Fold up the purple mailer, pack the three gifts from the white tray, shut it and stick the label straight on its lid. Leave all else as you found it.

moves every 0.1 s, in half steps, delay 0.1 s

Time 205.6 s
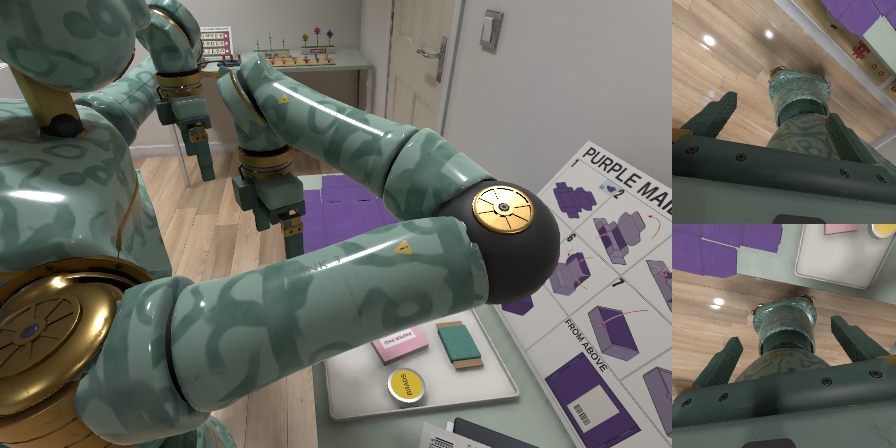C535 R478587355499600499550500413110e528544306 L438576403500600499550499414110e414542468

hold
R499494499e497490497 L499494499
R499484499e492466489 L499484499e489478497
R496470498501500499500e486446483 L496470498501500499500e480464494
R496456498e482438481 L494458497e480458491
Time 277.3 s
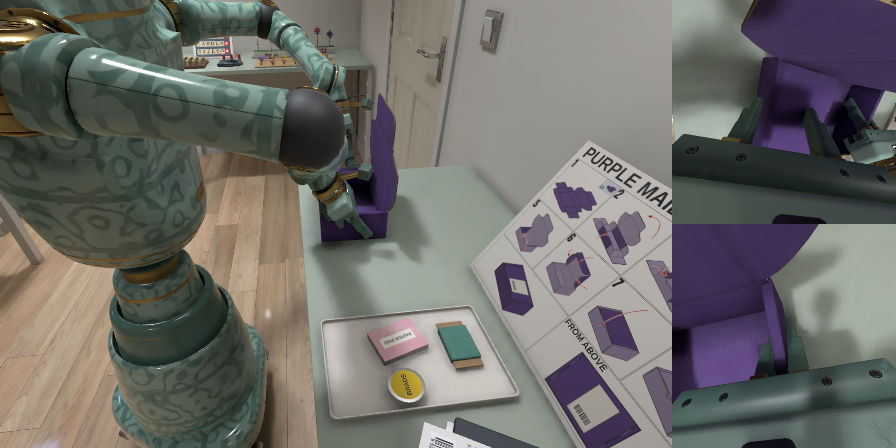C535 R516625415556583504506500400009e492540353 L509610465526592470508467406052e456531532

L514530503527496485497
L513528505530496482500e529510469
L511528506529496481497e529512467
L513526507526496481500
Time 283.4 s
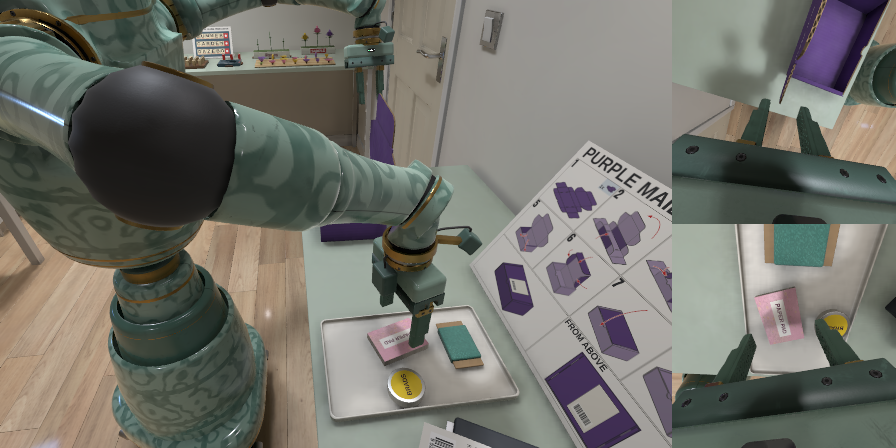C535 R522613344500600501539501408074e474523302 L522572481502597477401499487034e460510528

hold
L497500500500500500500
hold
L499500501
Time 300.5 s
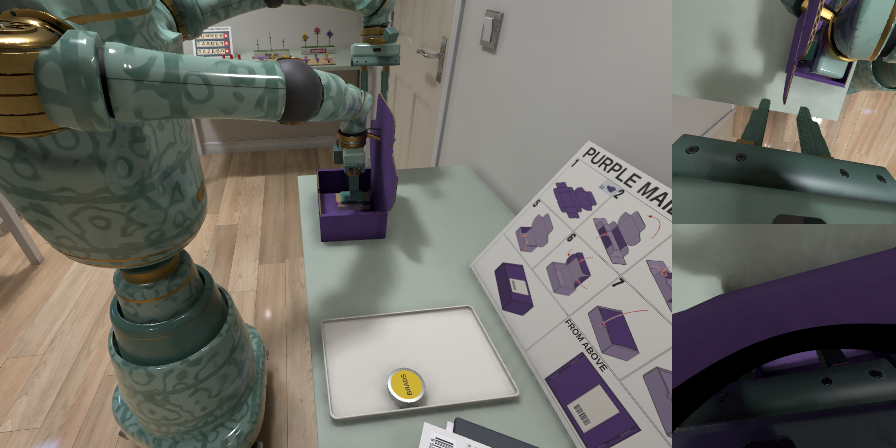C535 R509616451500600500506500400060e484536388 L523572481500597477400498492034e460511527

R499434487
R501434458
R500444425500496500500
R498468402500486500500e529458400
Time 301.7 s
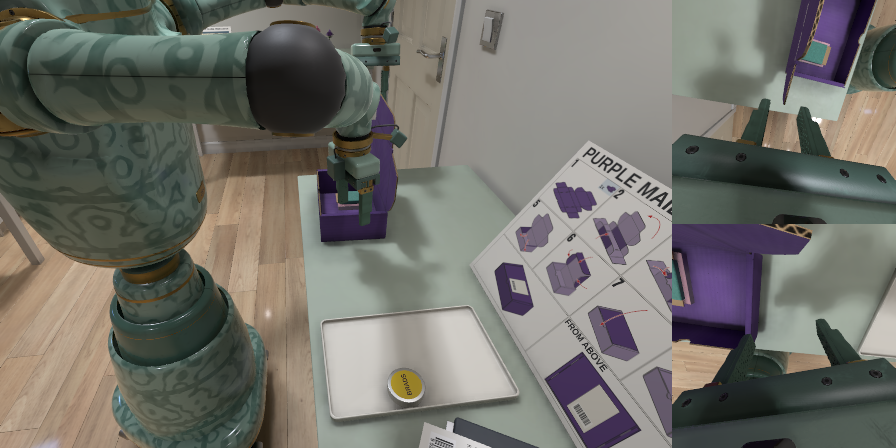C535 R506601398501600501547501412076e490521334 L523572481500597477400498492034e460510527

R512504389497468503500
R521502392497468500500
R525502393497468500500
R526502394499468501500
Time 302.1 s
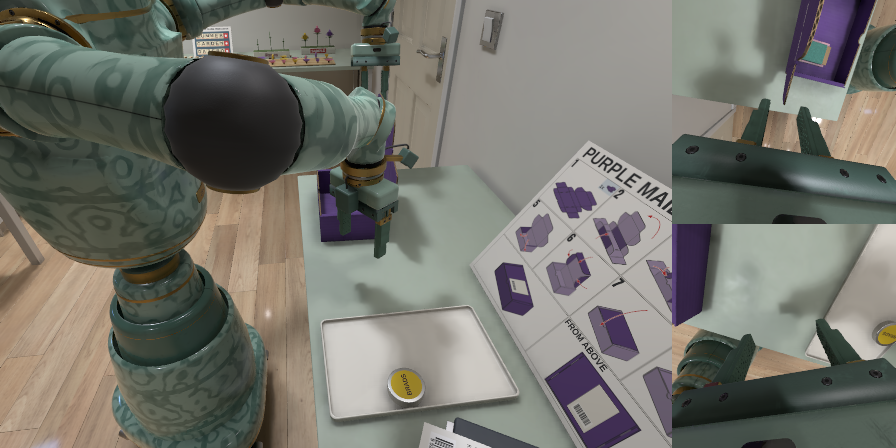C535 R510601374500600501567500426076e482523314 L523572481500597477400498492034e460510527

R528502393499470501500
R528502393497470500500
R526502394499468499500
R525502396499468499500
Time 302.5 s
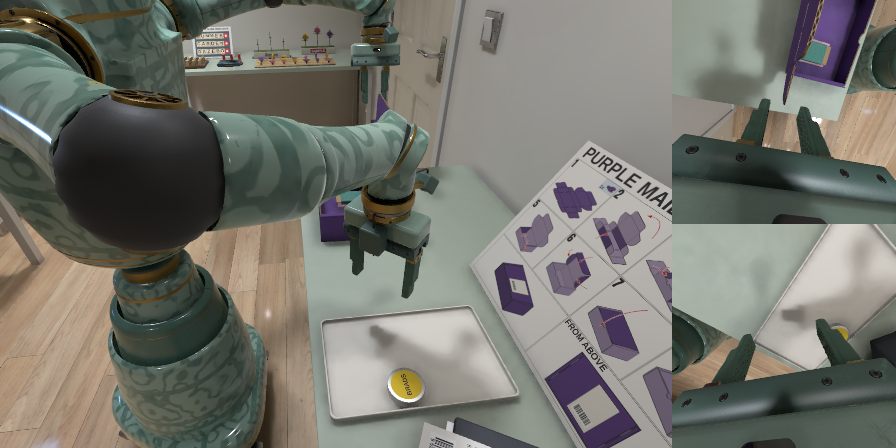C535 R516602351500600501583501444076e472526300 L523572481500597477400498492034e460510527

R525512399497468500500
R520534406497468500500
R514550420499468499500
R508546445500468500500
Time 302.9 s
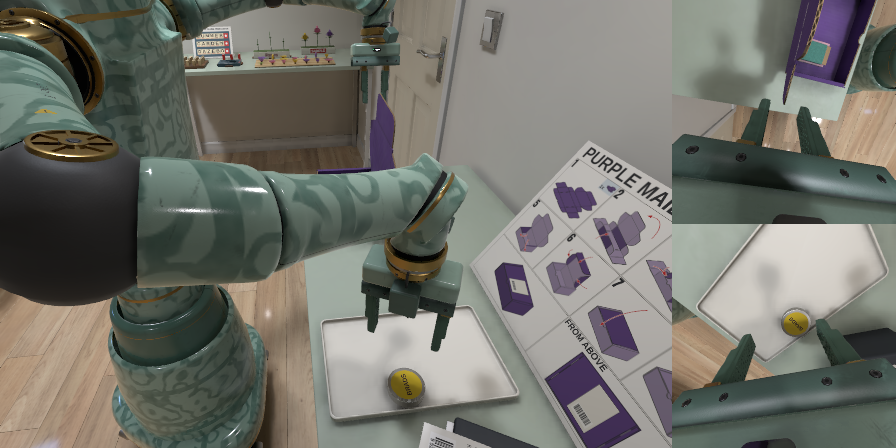C535 R521609328500600500595501468076e463530292 L523572481500597477400498492034e460510527

R503532469499474499500
R500516489499486499500
hold
R500498500
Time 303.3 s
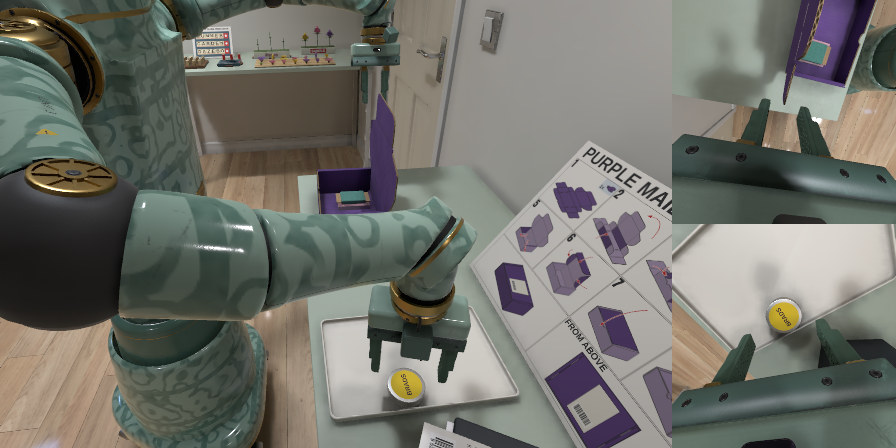C535 R522613324500600500598500480076e462533292 L523572481500597477400498492034e460510527

R500498500
R500506503
R500528508
R500546508
R500552506e512516513
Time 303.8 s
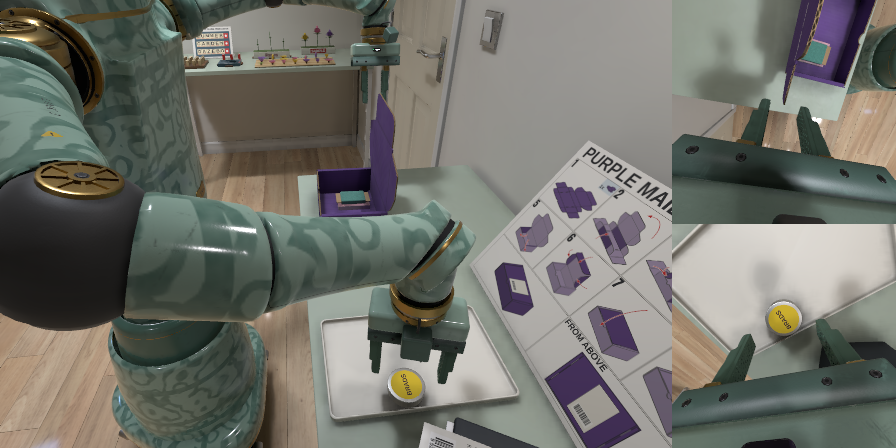C535 R522618325500600500598500480076e464535294 L523572481500597477400498492034e460510527

R499546501
R499526501
R500510500
hold
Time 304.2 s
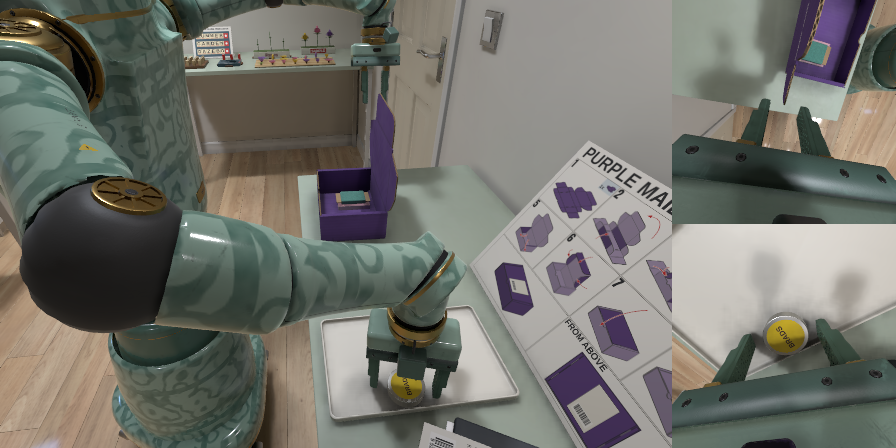C535 R522626325500600500598500480076e465537295 L523572481500597477400498492034e460510527

hold
R497498500500500500473
hold
hold
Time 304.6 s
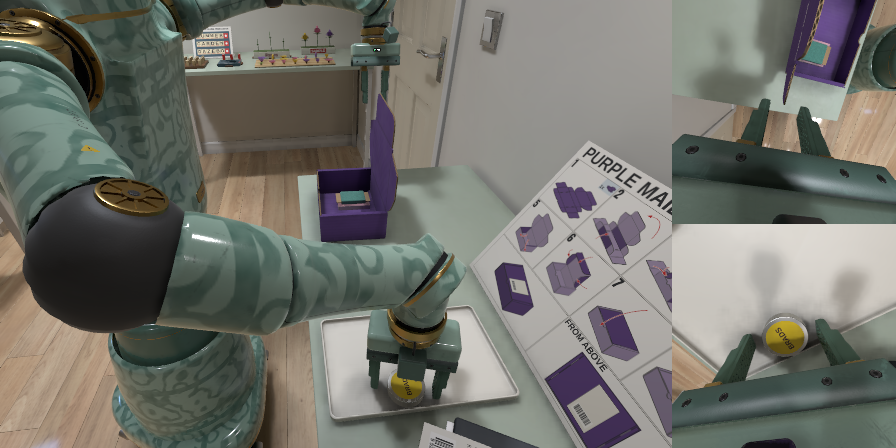C535 R522626325500600500598500480052e465537295 L523572481500597477400498492034e460510527

hold
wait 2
R500470500
R500440500
R497414503500498500500
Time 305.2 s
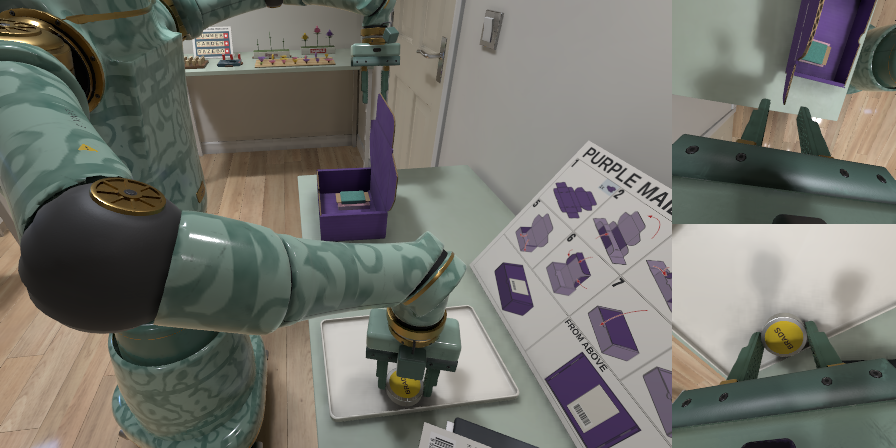C535 R522621325500600500598500480052e464535294 L523572481500597477400498492034e460511527

R496404510
R489418541500496500500
R481444573500492500500
R475472596500492500500e531484523
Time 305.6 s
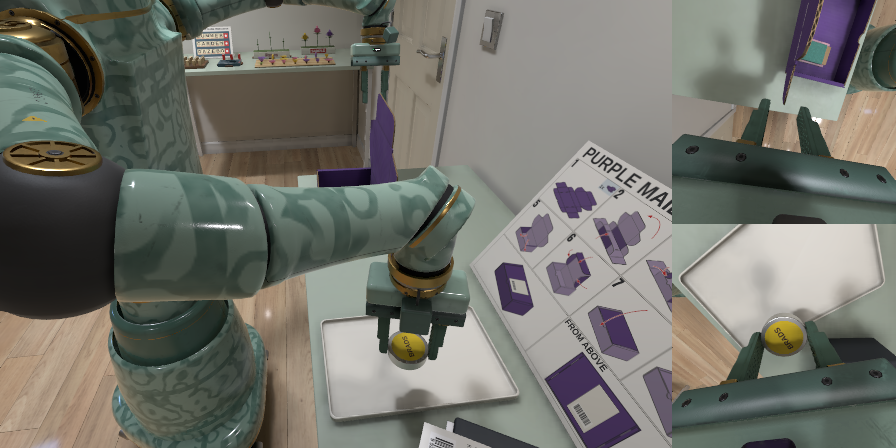C535 R521605329500600500598500482052e462529292 L523572481500597477400498492034e460510527

R472490604500492500500
R471498605501492501500
R471498605501492501500
R471498605501492501500
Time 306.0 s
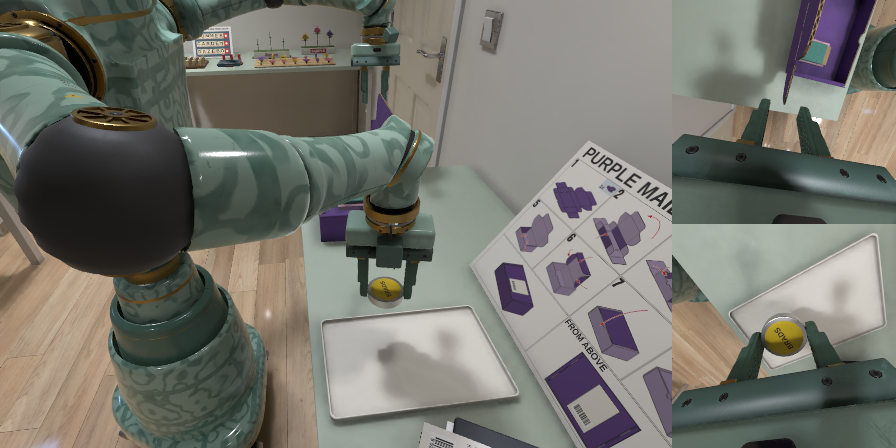C535 R515601351500600500599500488052e470527298 L523572481500597477400498492034e460511527

R472498607500492500500
R474500606500492500500
R474498606501492501500
R475496607503492500500
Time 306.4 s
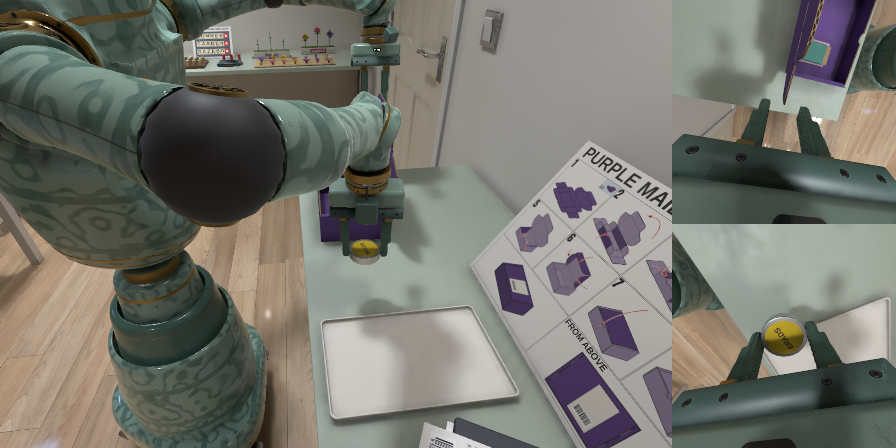C535 R509601377500600499600500495052e483527315 L523572481500597477400498492034e460511527

R481496607501492499500
R486496607500492500500
R492494607500492500500
R493494609501492499500
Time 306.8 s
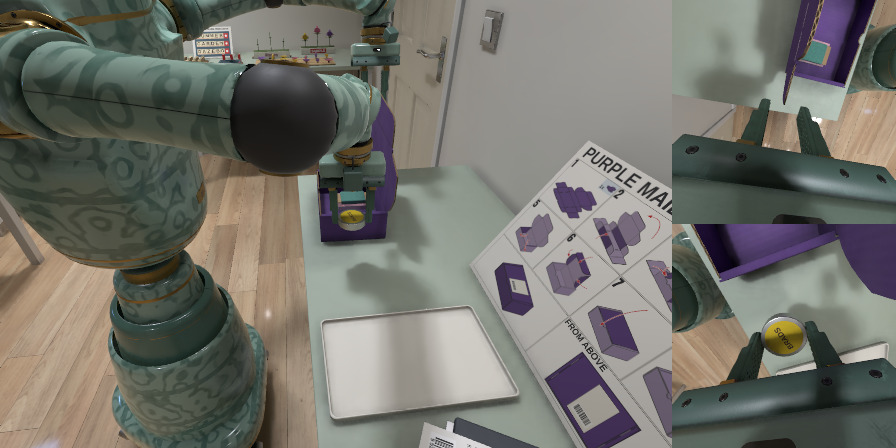C535 R505601401500600499600500501052e491527336 L523572481500597477400498492034e460511527

R494498606503492500500
R495522593
R497550575501498499500
R499580542
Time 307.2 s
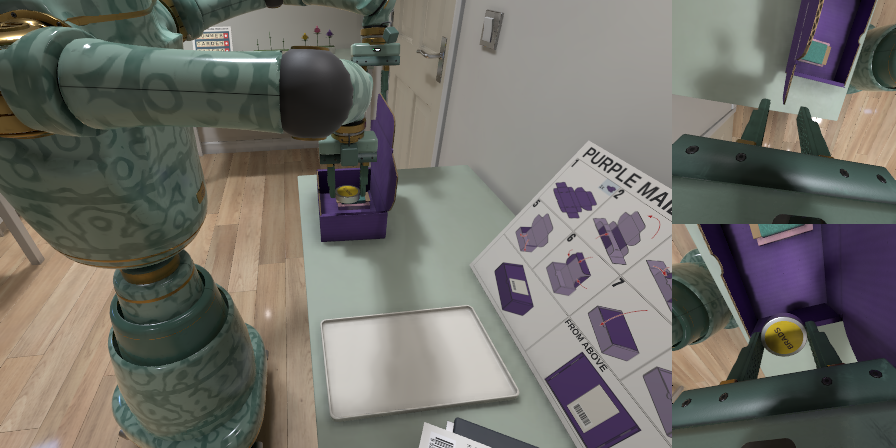C535 R504602420499600500600501505052e493529351 L523572481500597477400498492034e460511527

R500594511e490558524
R500582497
R502558496
R500538497
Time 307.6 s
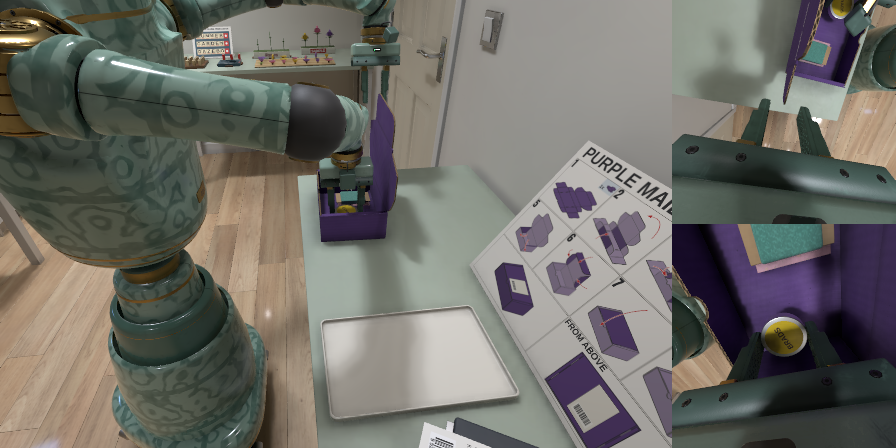C535 R504620426500600500600500506052e491541359 L523572481500597477400498492034e460510527

R500522497
R500510497
hold
hold
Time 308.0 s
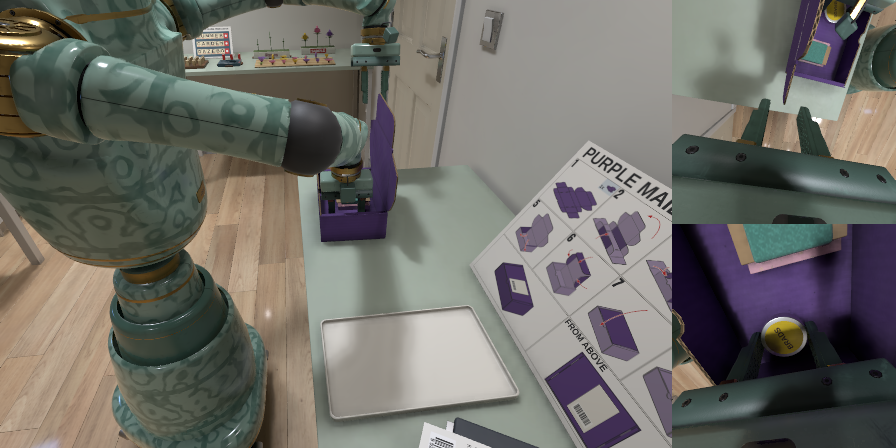C535 R504626426500600500600500506052e490545360 L523572481500597477400498492034e460510527

R500500500500500500514
hold
hold
hold
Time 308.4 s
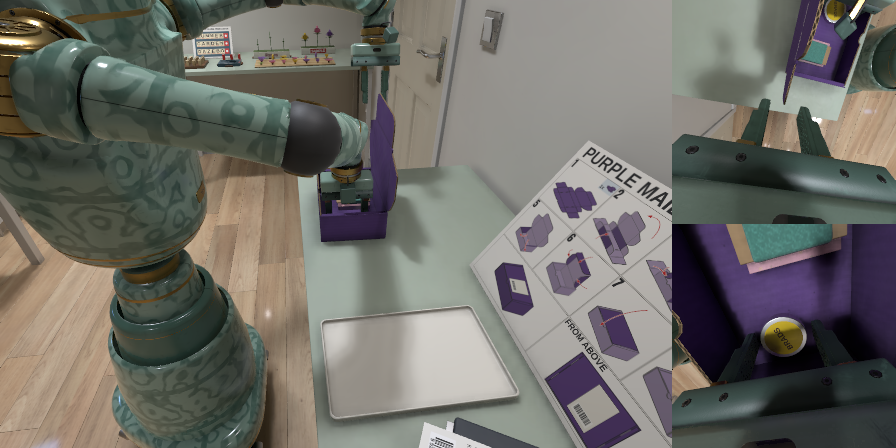C535 R504626426500600500600500506066e490545360 L523572481500597477400498492034e460510527

R497492500
R497454500
R500416500
R500402497
R499404493
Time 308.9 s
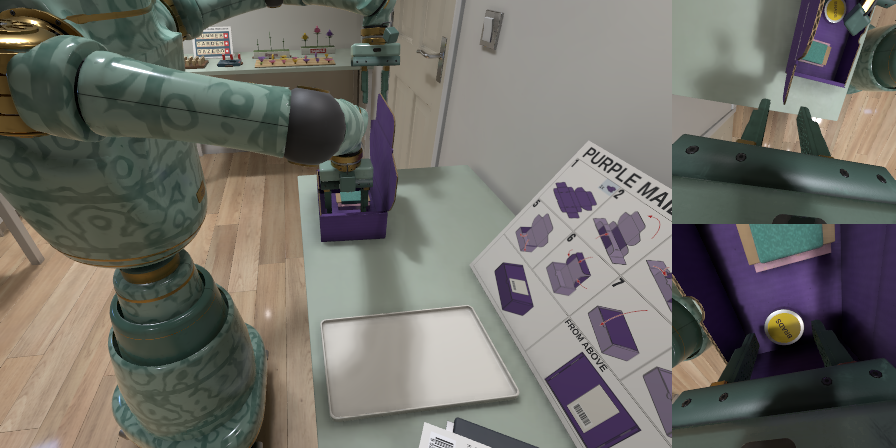C535 R504617426500600501600500506066e492539358 L523572481500597477400498492034e460510527

R499412479501500501500
R502420462504500502500
R504428444508500503500
R506434434510500502468
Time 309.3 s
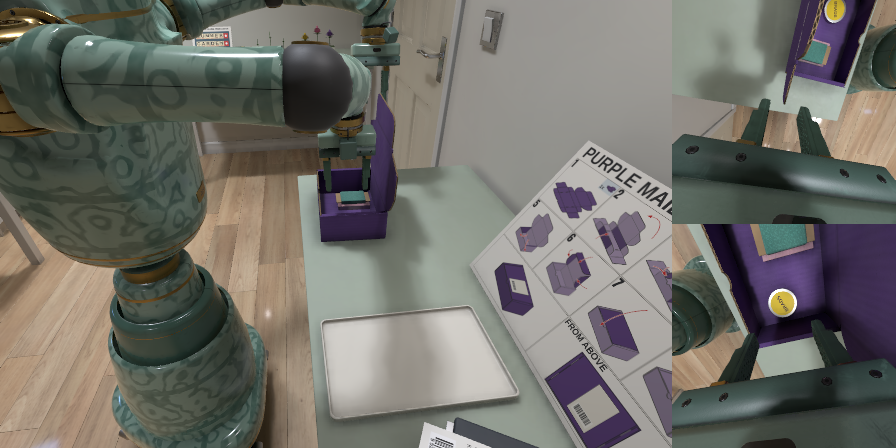C535 R504596420500600503600500506066e493524346 L523572481500597477400498492034e460511527

R507438429510500502500
R513438432508498503500
R532442450508500503500
R554446470511500503500
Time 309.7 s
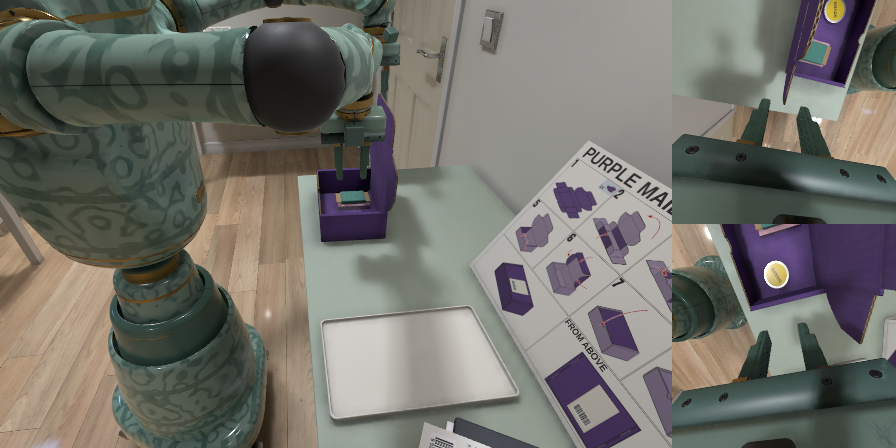C535 R507582406499599511600501506034e489519330 L523572481500597477400498492034e460511527

R572456492511500503500
R578466506510500502500
R563476511508500500500
R544484511508500500500
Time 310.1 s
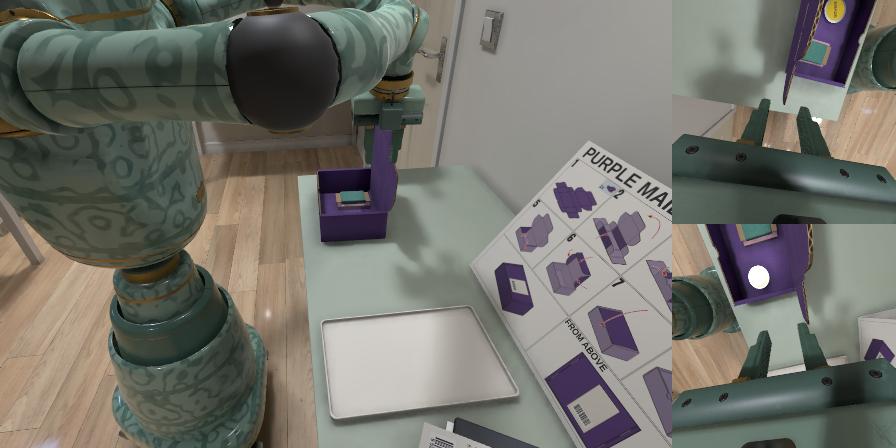C535 R523573404497598519600502506034e490518332 L523572481500597477400498492034e460510527

R521492505506500500500
hold
hold
hold
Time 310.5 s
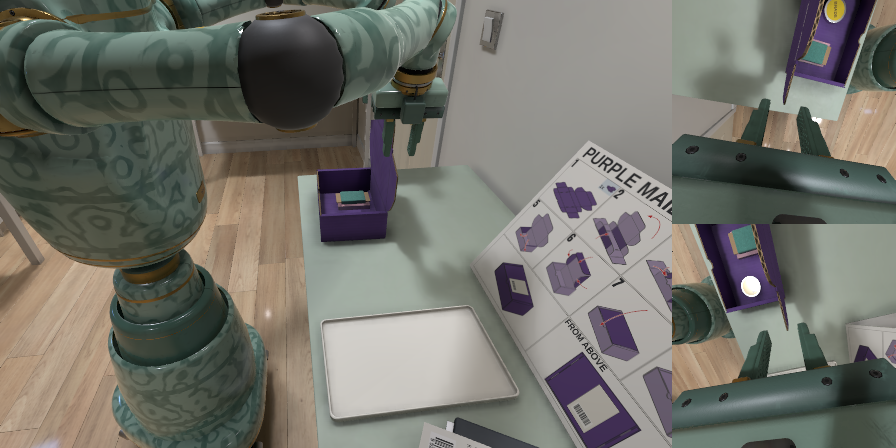C535 R527572405496597522600503506034e490519333 L523572481500597477400498492034e460510527

R501500499 L499500499
R504500496 L502500496 B499502500
R506498494 L507498493 B497503500
R507498493 L509498492 B495505500
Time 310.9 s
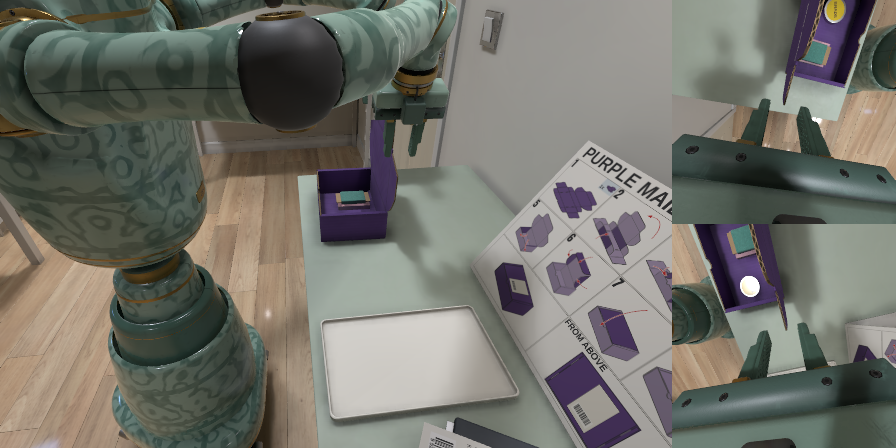C535 R528572405496597522600502506034e490519333 L523572481500597477400498492034e460511527

R510498487 L510498487 B494507500
R513498485 L513498485 B493508500
R517498483 L517498483 B492509500
R517500481 L517498481 B491510500
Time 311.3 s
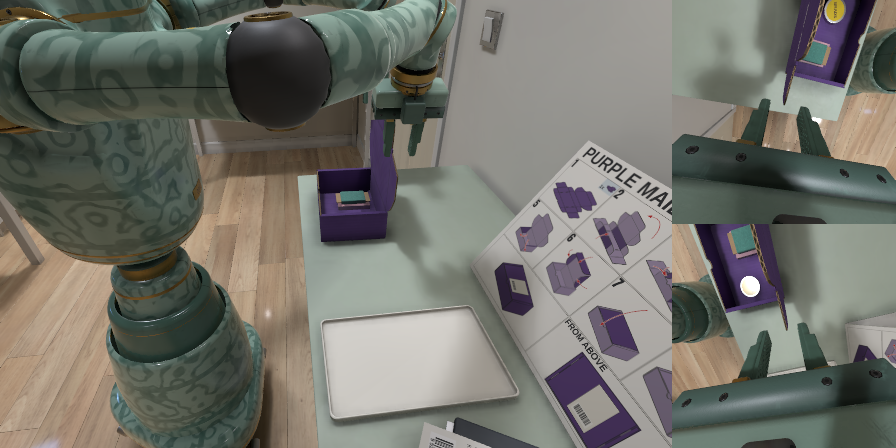C535 R527572405496597522600502506034e487520335 L523572481500597477400498492034e460511526

R519498479 L517498481 B490511500
R519498479 L519500479 B490511500
R520498481 L520500478 B490511500
R522500479 L522498479 B490511501
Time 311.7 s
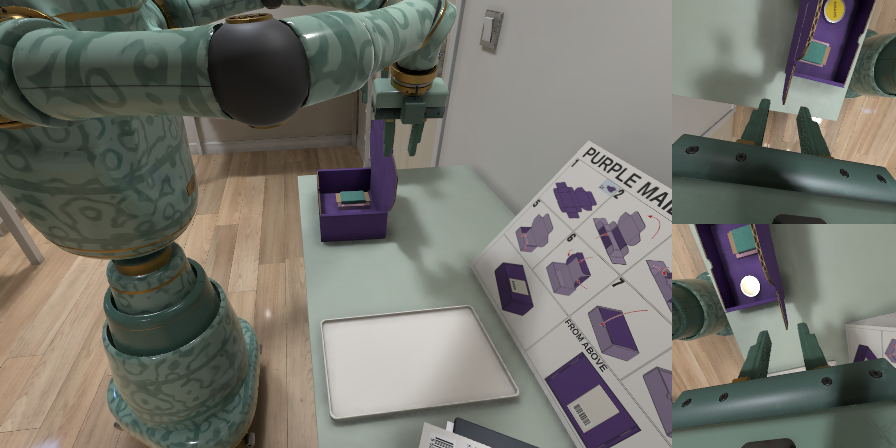C535 R527572405496597522600502506034e481520339 L523572481499597477400498492034e460511525

R520500481 L522498479 B490511500
R517498481 L517498481 B491510500
R516498482 L516498482 B491510500
R516500485 L516500485 B492509500
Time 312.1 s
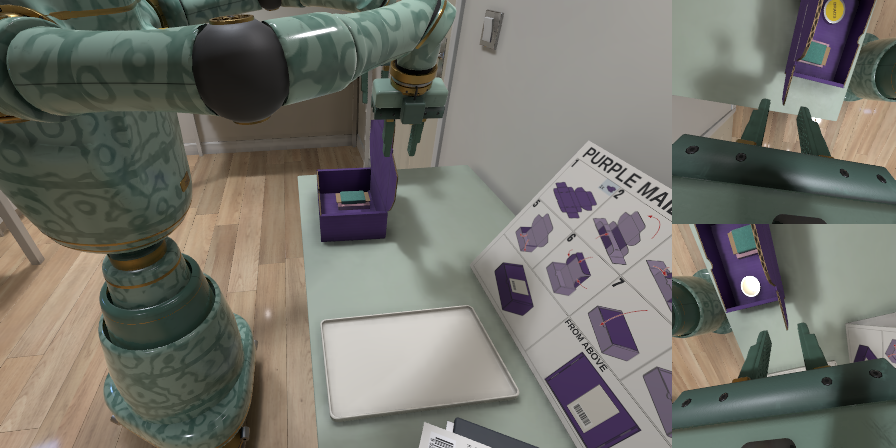C535 R527572405496597522600502506034e476521344 L523572481499597477400498492034e458512524

R512500489 L512500486 B494507500
R509498489 L509498489 B495505500
R507500490 L507498490 B496504500
L504498496
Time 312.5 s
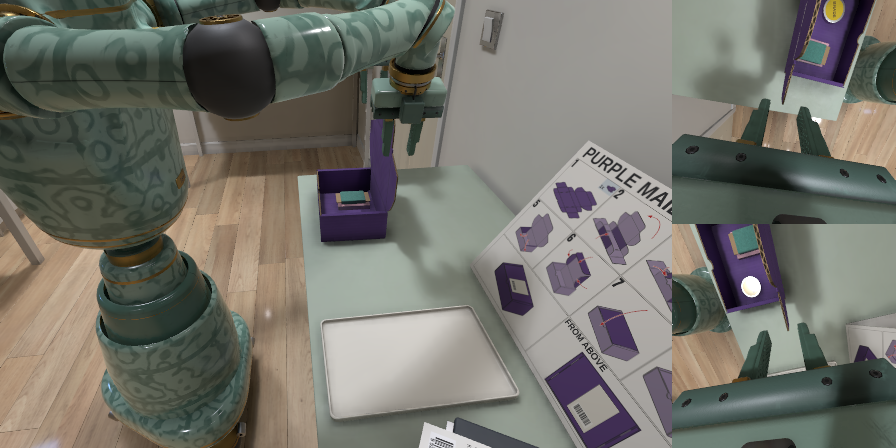C535 R527572405496597522600502506034e474521346 L522572481499597477400498492034e458513523

R500498500
hold
hold
hold
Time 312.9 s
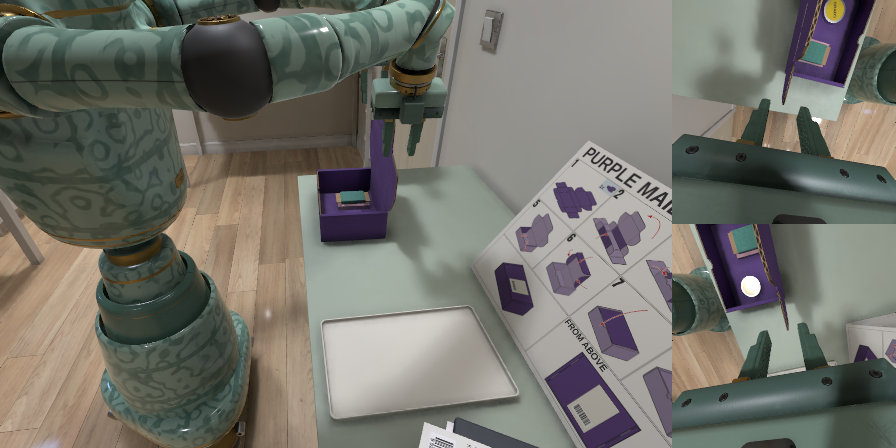C535 R527572405496597522600502506034e474521347 L523572481500597477400498492034e458513523

R497524506 L495524491
R497552511500498500500 L492550483
R498562513500496500500 L496562482
R498556513 L500556486
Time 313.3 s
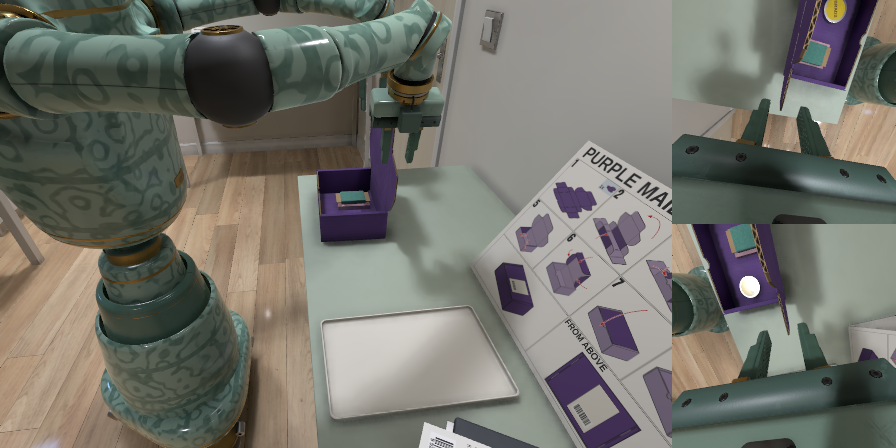C535 R527577407496597522600502507034e474524347 L522577479500597477400498492034e458515523

R497536508 L497536491
R497512503 L497512497
R499500501
hold
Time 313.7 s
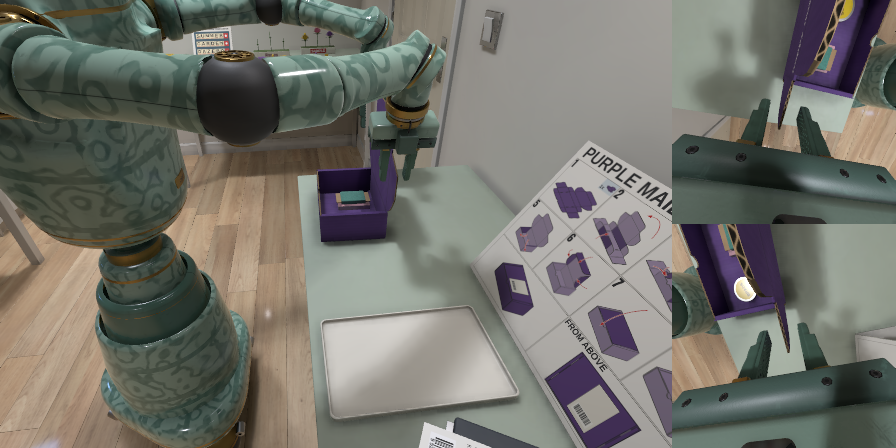C535 R527586408496597522600502508034e474529349 L522586477500597477400498492034e459520522

L500500500500502500500
R499498499499500499466 L500500500500502500466
hold
L497498500
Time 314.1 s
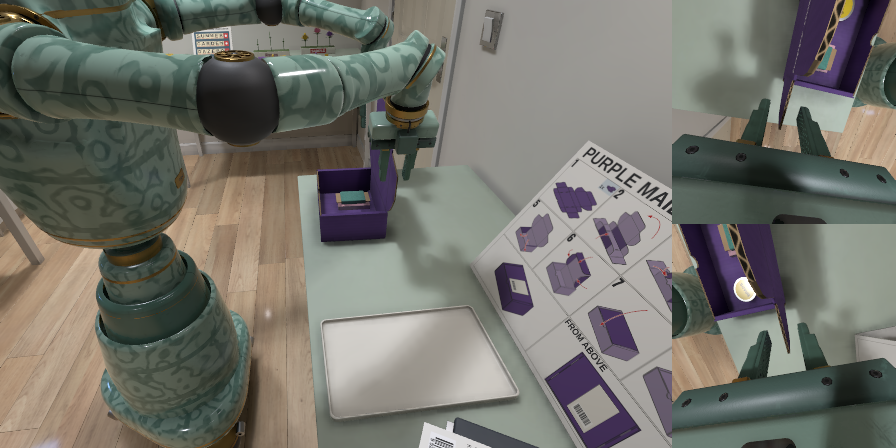C535 R527586408497598522600502508011e474529349 L522586477499597477400498493008e459520521

hold
hold
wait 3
L499496499
hold
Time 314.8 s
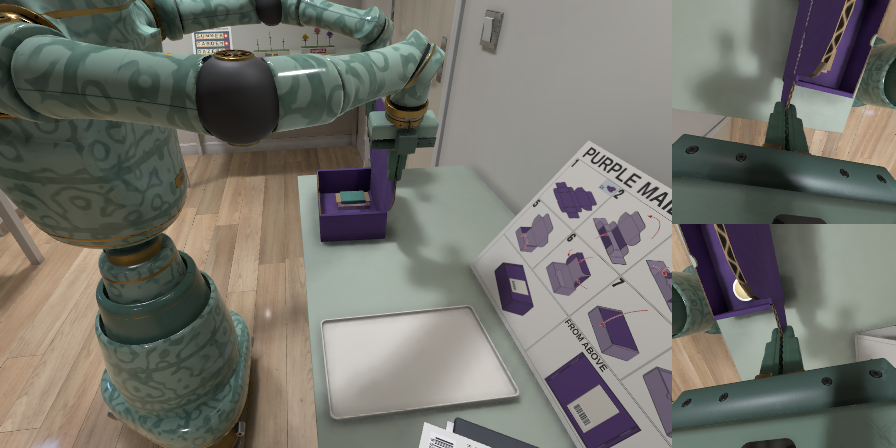C535 R527586408496598522600502508002e474529349 L522586477499597477400498493002e459520521

hold
hold
R492500500502514496500 L490498498499486496500
R484500501502528493500 L484498498499470493500
R482498501502534493500 L480498497499466493500e482474528
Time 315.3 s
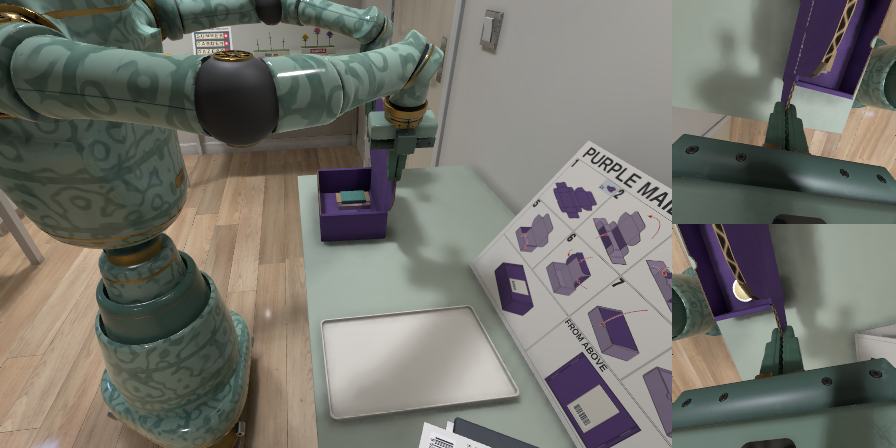C535 R526586408499598522600501504002e474529347 L521586477502597478401499488002e458519523

R482498501503534494500 L482498495499466493500e484474524
R483500502503534494500 L483498494499466493500
R483502502503534494500 L483500494497466494500
R482500504504534493500 L485500495497466494500
